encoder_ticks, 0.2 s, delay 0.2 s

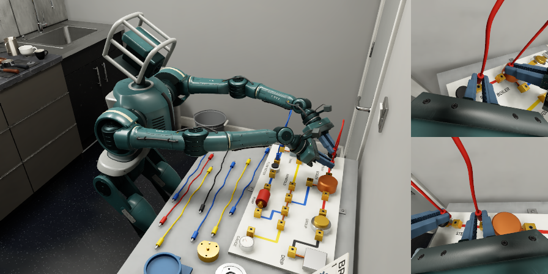R joints 96 0 -103 36 -105 34 35, 788 -9 87, 82 23 -52, 27 -96 -1, 12. L joints 94 11 -98 32 -59 34 -27, 791 86 85, 70 -48 -53, -57 -82 0, 12. Torso joints 278. Base. Camera 756 -1089 844, -32 78 -54, 93 37 -2
3143,2051,876,2453,855,2432,2452,12,3121,2178,928,2410,1379,2440,1743,12,278,0,0,2048

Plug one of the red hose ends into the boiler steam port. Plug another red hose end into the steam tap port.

3141,2052,875,2453,854,2430,2452,0,3119,2179,929,2410,1379,2439,1741,0,278,0,0,2048
